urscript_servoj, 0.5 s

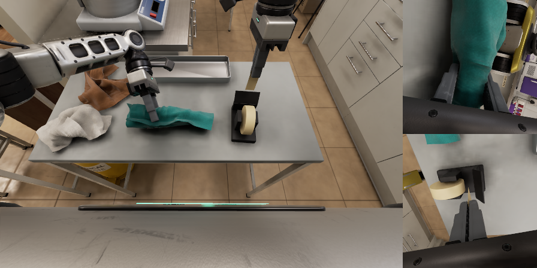R joints 96 34 -94 95 104 -93 -29, 427 -130 968, -18 0 -98, 98 0 -18, 1. L joints 70 27 -93 61 127 -105 -46, 374 131 847, -79 -31 -53, -56 0 83, 34. Torso joints 398. Base. Head 0 62. Camera 104 0 1252, 47 0 -88, 0 -100 0
servoj([1.6796, 0.5951, -1.6480, 1.6636, 1.8151, -1.6317, -0.5036]) # right
rq_move(252) # right
servoj([1.2202, 0.4691, -1.6244, 1.0637, 2.2209, -1.8268, -0.8025]) # left
rq_move(177) # left
set_torso([0.398])
set_base([0.000, 0.000, 0.0000])
set_head([0.0023, 1.0826])

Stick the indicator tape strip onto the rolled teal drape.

servoj([1.6960, 0.5538, -1.6418, 1.7518, 1.8090, -1.5472, -0.3849]) # right
rq_move(249) # right
servoj([1.2191, 0.4679, -1.6246, 1.0613, 2.2206, -1.8268, -0.8046]) # left
rq_move(183) # left
set_head([0.0048, 1.0808])
